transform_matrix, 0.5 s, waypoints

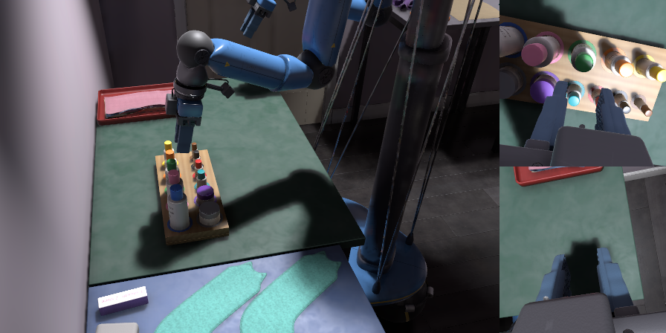R 416 -64 1006, 40 29 -87, 59 -81 0, 30. L 335 510 958, 16 11 -98, 59 -81 0, 32. Base. Camera -150 1286 1565, 30 -74 -60, -92 -38 1
right matrix: 0.703 0.588 0.400 0.416 0.512 -0.809 0.290 -0.064 0.494 0.001 -0.869 1.006; gripper: 0.030
left matrix: 0.793 0.588 0.160 0.335 0.578 -0.809 0.112 0.510 0.195 0.004 -0.981 0.958; gripper: 0.032
base: 0.000 0.000 0.000

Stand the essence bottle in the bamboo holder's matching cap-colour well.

right matrix: 0.703 0.588 0.401 0.415 0.511 -0.809 0.290 -0.065 0.495 0.001 -0.869 1.006
left matrix: 0.775 0.590 0.226 0.277 0.566 -0.808 0.165 0.463 0.280 0.000 -0.960 0.969; gripper: 0.094
